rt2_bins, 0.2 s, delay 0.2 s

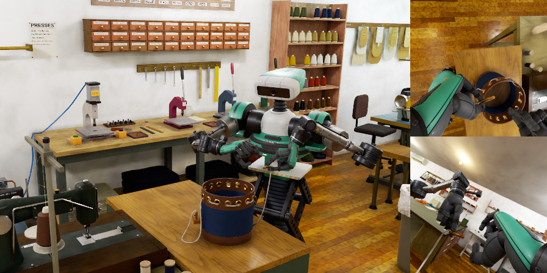R 543 124 1185, -6 78 -63, 8 63 77, 19, tips 17 23 109, 16 71 112, 6 44 74, -10 40 66, -21 39 60. L 482 167 1160, 27 -85 -45, -10 -49 86, 0, tips 15 -36 124, 16 -55 126, 7 -45 63, -10 -43 56, -22 -42 51. Base. Camera 2010 835 1708, -81 -52 -25, -54 84 2

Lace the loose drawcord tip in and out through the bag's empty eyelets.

0 128 128 128 128 128 128 72 126 124 127 128 130 128 128 128 128 128 128 128 128 128 128 128 128 128 128 128 128 255 128 128 128 128 128 128 128 128 128 128 128 128 128 128 128 128 128 128
